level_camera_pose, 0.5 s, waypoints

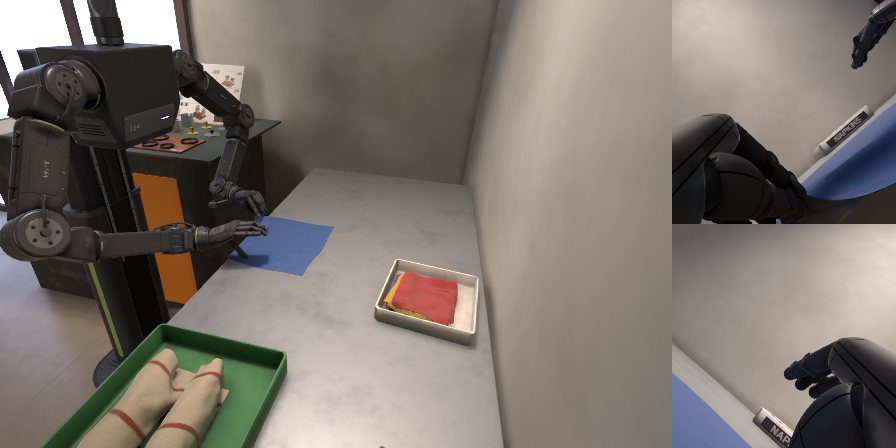R -206 533 868, 80 59 10, 58 -81 7, 81, tips 13 -10 103, 18 89 104, 3 90 105, -11 90 102, -23 88 86. L -242 572 1109, 62 62 -48, -49 79 38, 0, tips 12 -35 106, 18 -43 106, 2 -39 106, -11 -38 102, -23 -39 92. Base. Camera 1383, 1 48 88, 100 -3 0
R448633467580559510558419507081t500500500i500500500m500500500r500500500l500500500 L440643527562562452451579538000t500500500i500500500m500500500r500500500l500500500 B500500500

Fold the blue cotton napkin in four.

R451633467t499499499 Lt504471487i498517492m502507496l500499500
